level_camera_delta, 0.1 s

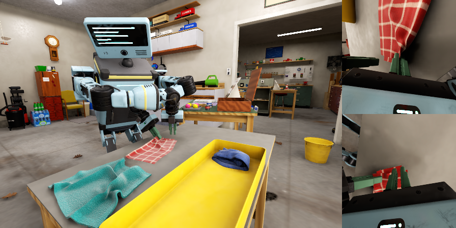R 5 255 851, 2 96 29, 99 1 -11, 10. L -73 285 847, 57 77 -28, -69 64 34, 3. Base. Camera 302, 0 18 98, 100 2 0

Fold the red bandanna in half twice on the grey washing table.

R499509510500500500499 L500500500500500500502 B500500500
